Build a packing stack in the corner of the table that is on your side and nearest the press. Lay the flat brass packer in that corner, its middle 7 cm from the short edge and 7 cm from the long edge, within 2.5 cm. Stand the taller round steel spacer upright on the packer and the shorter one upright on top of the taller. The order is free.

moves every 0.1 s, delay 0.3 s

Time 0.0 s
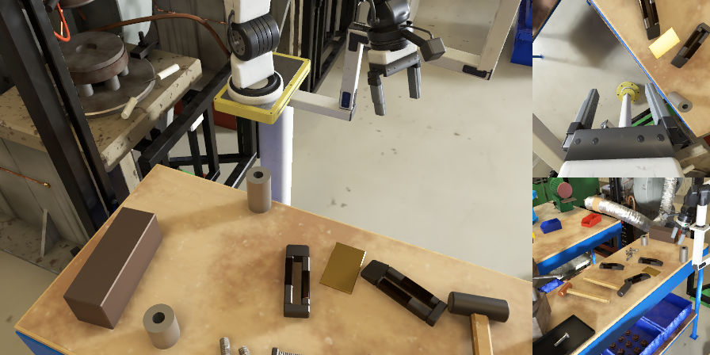C546 R552614404523593471416504446068

hold
R498502497500502500500
R495505492501505501500
R491510484501510501500
R487514477502515501500
R484519470502519501500
R481522466502522502500
R479523463501523501500
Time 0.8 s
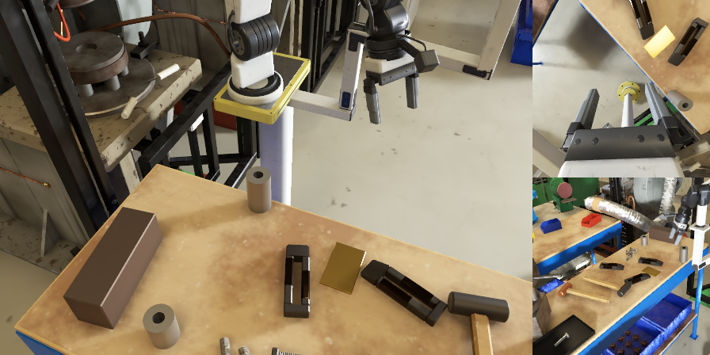C546 R549617400519594470411503455068

R479524462501524501500
R479526462500523501500
R479528462500523501500
R480531464500522500500
R481534467500521501500
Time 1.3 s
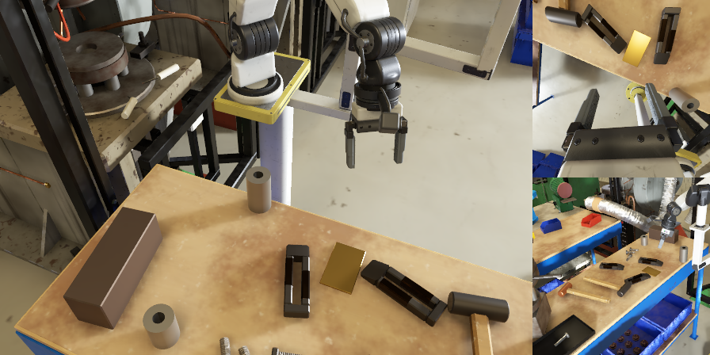C546 R539629381504595469400502494068

R485535473500518501500
R489535480500516501500
R493530489500512501500
R496521495500507501500
R498512498500503501500
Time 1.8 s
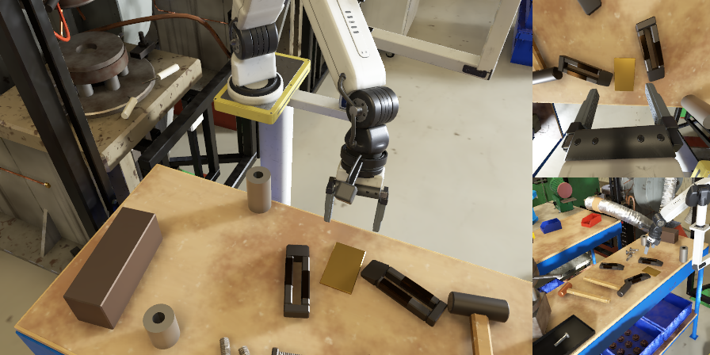C546 R530646364492595470405501531068

hold
R500501500500501500500
hold
hold
hold
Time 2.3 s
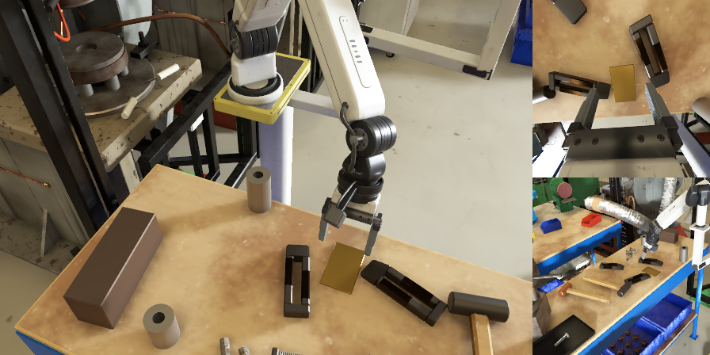C546 R528654362487595471408500540068

hold
R500509500
R501519500
R501532500500499500500
R501541500
R500543500
R500538500
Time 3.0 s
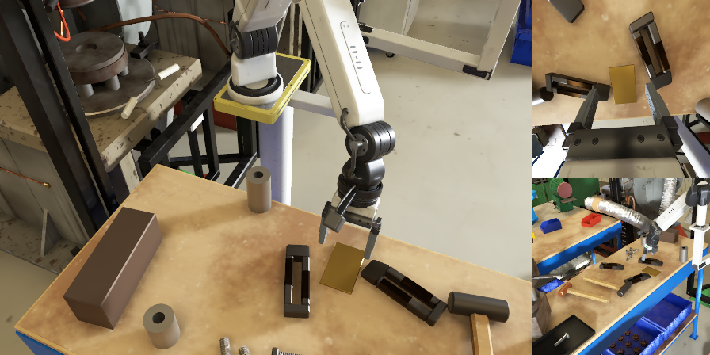C546 R528658362487595472409500540068

R500527500
R500517500
R500507500
hold
hold
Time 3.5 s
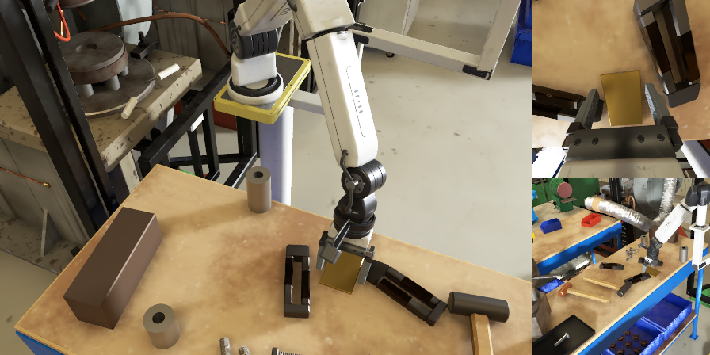C546 R528678362487595471408500540068

R500500500501500500460
R500500500501500500460
R500500500500500500460
R500500500500500500490
R500499500500500500490
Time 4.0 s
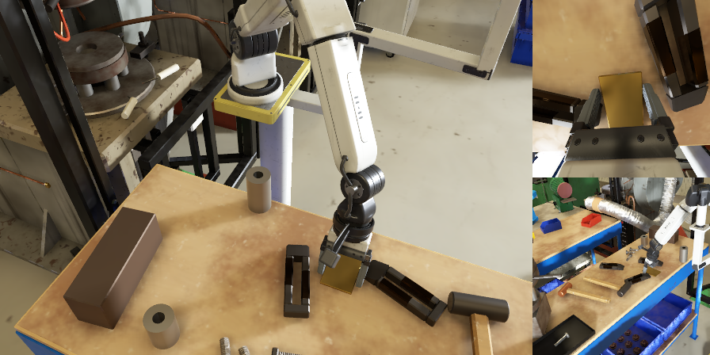C546 R528679362488595472408500540059

R500492500500500500490
R499483500
R498470501500501500500
R495460503500502500500
R487455507500504500500
R478457512500505500500
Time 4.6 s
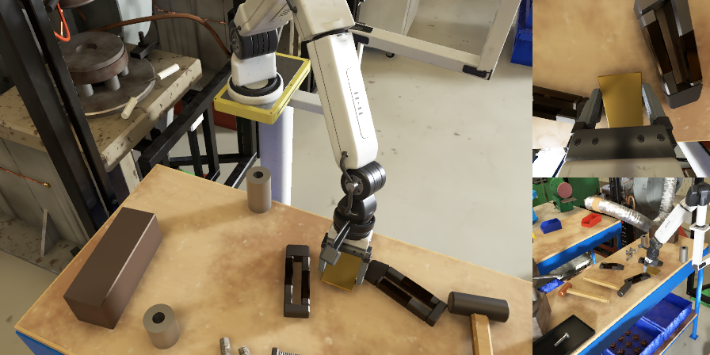C546 R528676362488595472408500540059

R468467519500505500500
R460477523500506500500
R455488525500507500500
R453494526500507500500
R453498526501507500500
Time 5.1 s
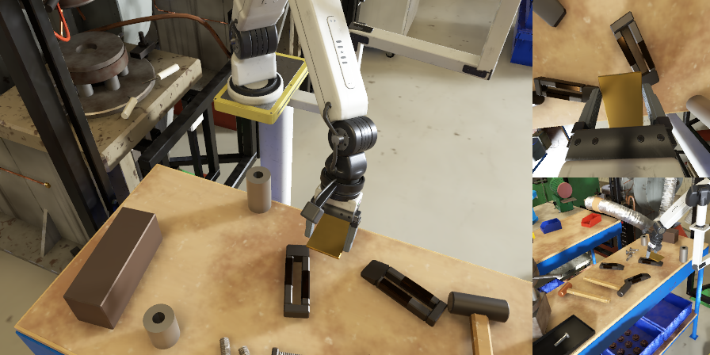C546 R517655368486595472411500547059

R454498526501508500500
R453498527500508500500
R453498527500508500500
R453498527500508501500
R454498526500508501500
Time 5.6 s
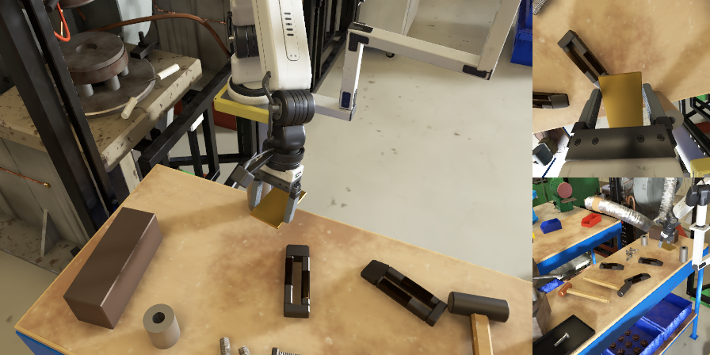C546 R495652380483595475418500557059

R453498526500508500500
R453498526500508500500
R453498526501508500500
R453499526501507500500
R454502526500507500500
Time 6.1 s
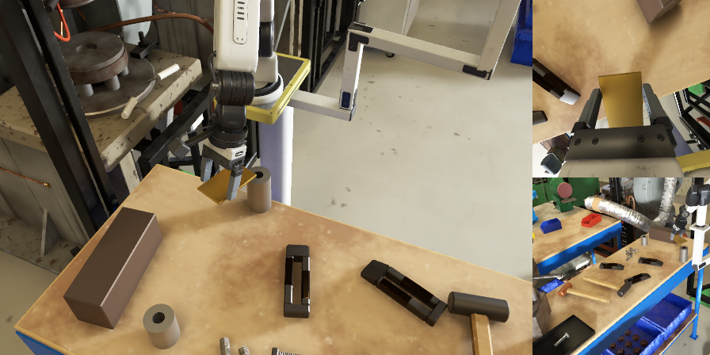C546 R467652395479595477428501569059

R455507525500507501500
R459519523500506501500
R465531519501505500500
R476537513501504500500
R487538507500504500500
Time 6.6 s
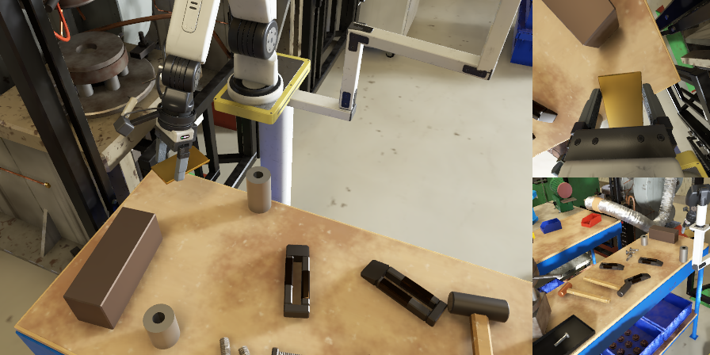C546 R443654409476595480437500578059

R495531503
R499521500500501500500
R501510499
hold
R501500500
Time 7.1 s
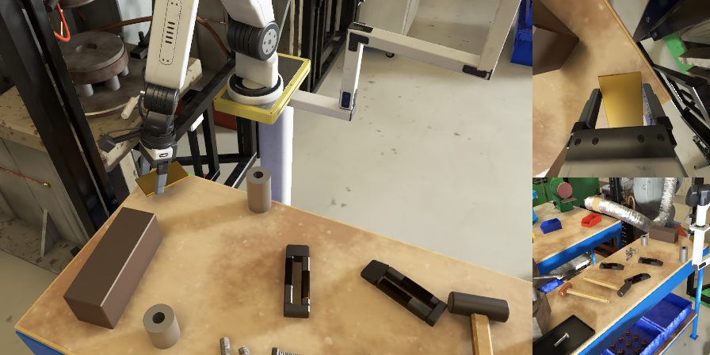C546 R434670414475595482442500582059

hold
hold
R500505500
R499511500
R499513500
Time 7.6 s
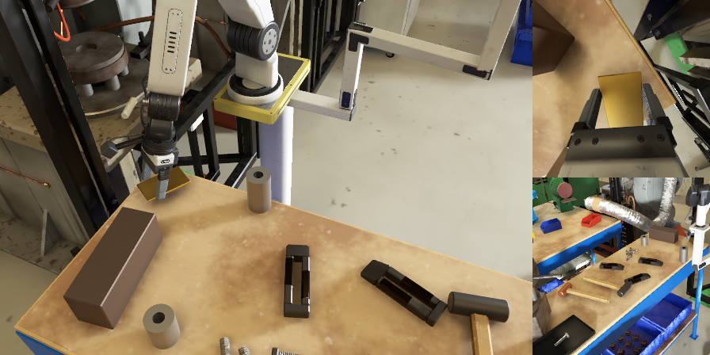C546 R434673413474595482443500582059

R500512500
R501509501
R501506501
hold
R501501500
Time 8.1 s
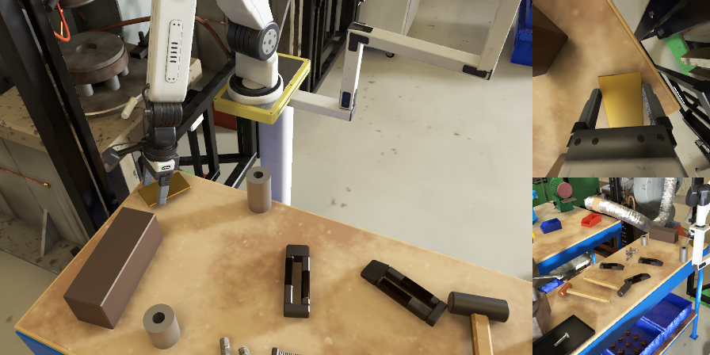C546 R434678413475595482442500582059

hold
hold
R500501500500500500510
hold
hold
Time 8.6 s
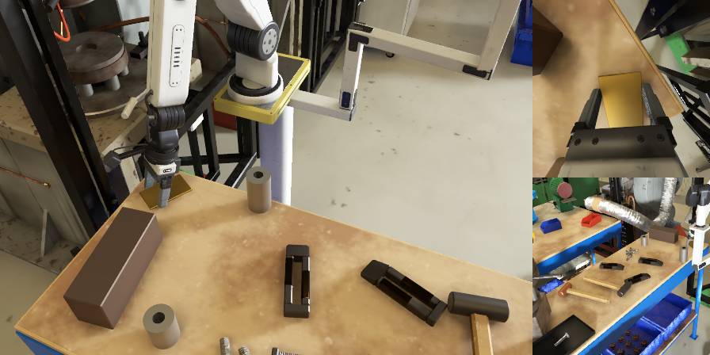C546 R434679413475595482443500582059

hold
hold
hold
R500495499
R500489499
R500484500
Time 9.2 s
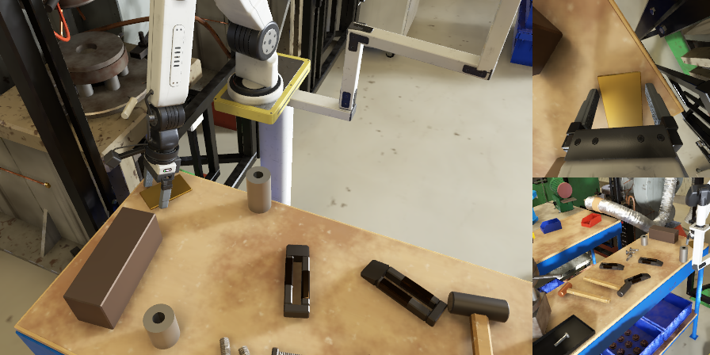C546 R434679414475595482443500582068

R501481500
R501478500500499500500
R502478500500498500500
R503476499500498500500
R511466498500497500500
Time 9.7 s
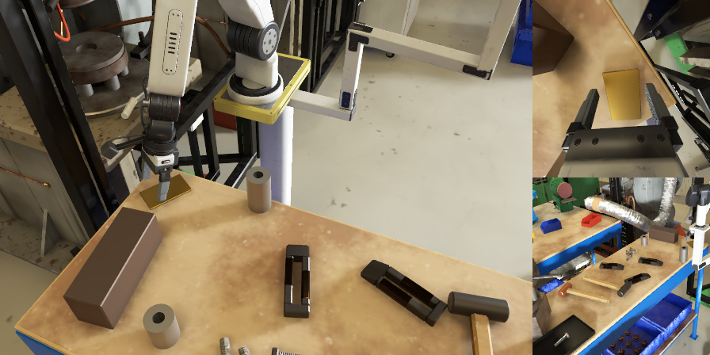C546 R434671413474595482442500582068

R520457497500496500500
R532458496500494500500
R541465494500494500500
R547474493500494500500
R551481493500494500500
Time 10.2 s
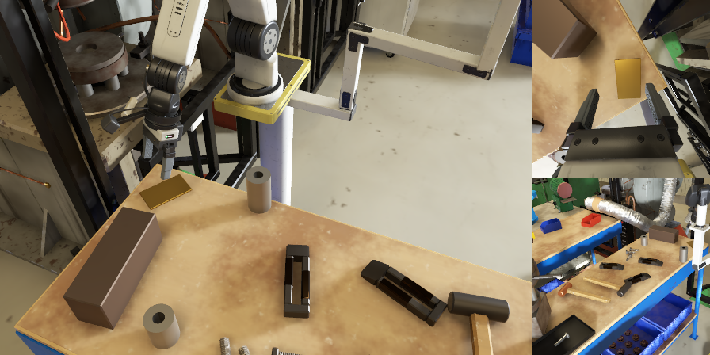C546 R441655413475595481438500578068

R554485493500494500500
R554487492500494500500
R554489492500494499500
R553494492500494499500
R545509493500495500500
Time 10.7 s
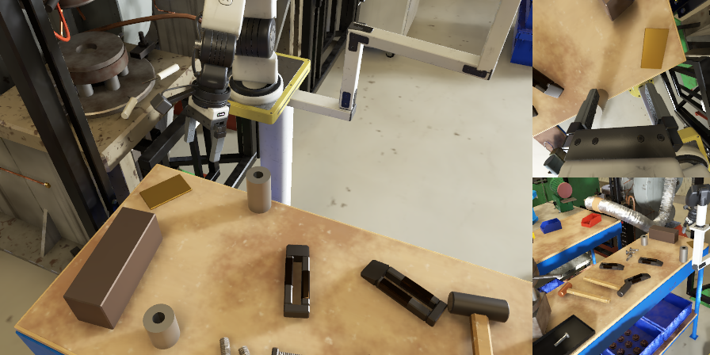C546 R469642409477595478429499570068

R533523495500497500500
R518526497500498499500
R507521498
R502512499
R501505500
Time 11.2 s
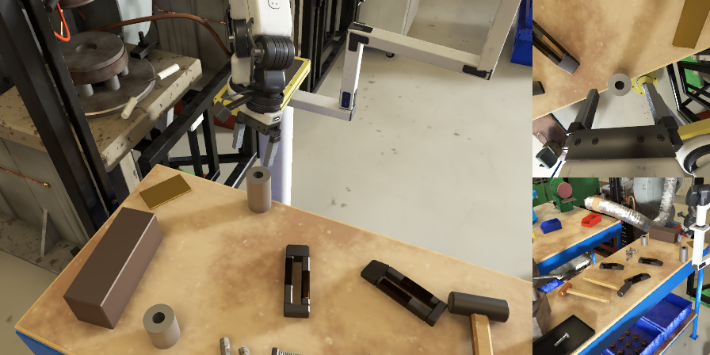C546 R489646406479595476424499565068

hold
hold
hold
R500506500
R500514500
R500525500
